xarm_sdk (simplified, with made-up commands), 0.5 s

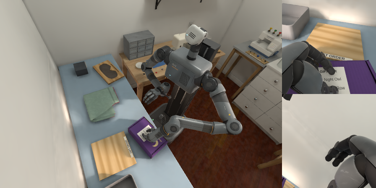R 407 -47 162, 87 -5 -49, 49 -1 87, 60, tips 17 9 123, 27 85 124, 6 85 124, -13 41 66. L 562 114 96, 3 -64 -77, -98 -18 11, 11, tips 15 -28 123, 25 -65 125, 6 -44 75, -13 -40 66. Base. Camera 905 352 1046, -45 -43 -78, -74 67 6
right.set_servo_cartesian([407.1, -47.4, 162.2, 119.1, 0.8, 87.3])
right.set_gripper_position(527)
right.move_thumb(16.7, 8.7, 123.2)
right.move_index(27.0, 84.7, 124.4)
right.move_middle(5.6, 84.7, 124.3)
right.move_ring(-13.1, 40.6, 66.1)
left.set_servo_cartesian([562.1, 113.6, 95.7, 171.6, -38.8, -74.2])
left.set_gripper_position(93)
left.move_thumb(15.0, -27.6, 123.3)
left.move_index(25.2, -65.4, 124.8)
left.move_middle(5.6, -43.8, 75.1)
left.move_ring(-13.1, -40.3, 66.4)
base.move(0.0, 0.0, 0.0)

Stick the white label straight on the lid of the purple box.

right.set_servo_cartesian([407.5, -47.4, 161.5, 119.1, 0.9, 87.3])
right.move_thumb(16.8, 8.7, 123.2)
right.move_index(26.6, 84.9, 124.4)
right.move_middle(5.6, 84.6, 124.2)
right.move_ring(-13.2, 40.6, 66.2)
left.set_servo_cartesian([530.0, 116.6, 76.6, 171.4, -38.8, -74.2])
left.move_thumb(15.7, -27.4, 123.3)
left.move_index(25.3, -66.2, 125.5)
left.move_middle(5.6, -44.0, 75.4)
left.move_ring(-13.2, -40.2, 66.5)
